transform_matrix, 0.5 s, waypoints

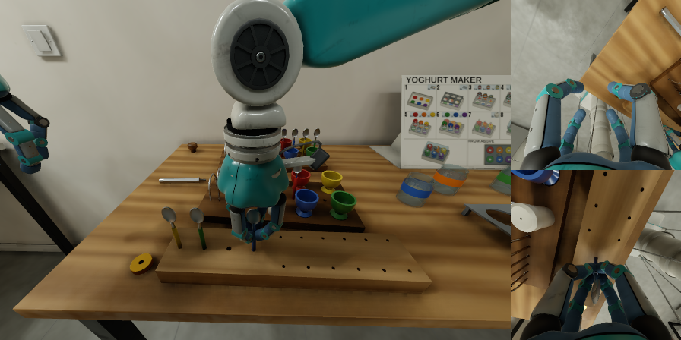R 346 2 77, 1 0 -100, -87 49 -1, 2, tips 0 -8 123, 8 0 124, 0 7 123, -7 0 124. L 364 314 180, 1 -1 -100, 99 -15 1, 49, tips 0 31 123, 31 0 123, 0 -31 123, -32 0 123. Base. Head 0 30. Camera 167 0 283, 86 0 -50, 0 -100 0
right matrix: -0.489 -0.872 0.007 0.346 -0.872 0.489 0.000 0.002 -0.003 -0.007 -1.000 0.077; gripper: 0.002; thumb: 0.000 -0.008 0.123; index: 0.008 0.000 0.124; middle: 0.000 0.007 0.123; ring: -0.007 0.000 0.124
left matrix: 0.152 0.988 0.008 0.364 0.988 -0.152 -0.014 0.314 -0.013 0.010 -1.000 0.180; gripper: 0.049; thumb: 0.000 0.031 0.123; index: 0.031 0.000 0.123; middle: 0.000 -0.031 0.123; ring: -0.032 0.000 0.123
base: 0.000 0.000 0.000
head: -0.002 0.525

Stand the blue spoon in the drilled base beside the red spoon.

right matrix: -0.498 -0.867 0.008 0.346 -0.867 0.498 0.001 0.002 -0.005 -0.007 -1.000 0.086; gripper: 0.000; thumb: 0.000 0.002 0.117; index: -0.009 0.000 0.114; middle: 0.000 -0.007 0.114; ring: 0.009 0.000 0.114
left matrix: 0.152 0.988 0.008 0.364 0.988 -0.151 -0.014 0.314 -0.012 0.010 -1.000 0.180; gripper: 0.050; thumb: 0.000 0.031 0.122; middle: 0.000 -0.031 0.122
